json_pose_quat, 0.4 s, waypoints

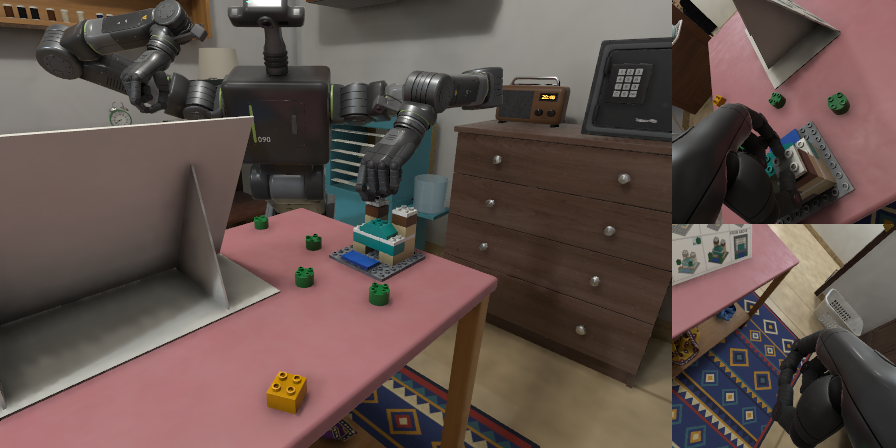R 357 -240 233, 0 0 -100, 87 -50 0, 0, tips 18 42 104, 21 52 106, 7 44 63, -10 43 56, -22 42 51. L 537 256 97, 0 0 -100, -69 72 0, 8, tips 18 -31 107, 18 -62 108, 6 -46 62, -10 -43 56, -22 -42 51. Base. Camera 1223 197 317, -93 -3 -36, -3 100 0
{"right": {"position": [0.357, -0.240, 0.233], "rotation": [0.002, -0.866, -0.500, 0.002], "gripper": 0.000, "thumb": [0.018, 0.042, 0.104], "index": [0.021, 0.052, 0.106], "middle": [0.007, 0.044, 0.063], "ring": [-0.010, 0.043, 0.056], "little": [-0.022, 0.042, 0.051]}, "left": {"position": [0.537, 0.256, 0.097], "rotation": [0.000, 0.372, -0.928, 0.002], "gripper": 0.008, "thumb": [0.018, -0.031, 0.107], "index": [0.018, -0.062, 0.108], "middle": [0.006, -0.046, 0.062], "ring": [-0.010, -0.043, 0.056], "little": [-0.022, -0.042, 0.051]}, "base": [0.000, 0.000, 0.000]}

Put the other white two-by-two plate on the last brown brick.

{"right": {"thumb": [0.019, 0.046, 0.101], "index": [0.021, 0.048, 0.104], "middle": [0.007, 0.044, 0.066], "ring": [-0.010, 0.042, 0.059], "little": [-0.021, 0.041, 0.053]}, "left": {"position": [0.534, 0.257, 0.094], "rotation": [0.001, 0.368, -0.930, 0.002], "gripper": 0.000, "thumb": [0.019, -0.040, 0.103], "index": [0.019, -0.053, 0.103], "little": [-0.021, -0.041, 0.051]}, "base": [0.000, 0.000, -0.001]}
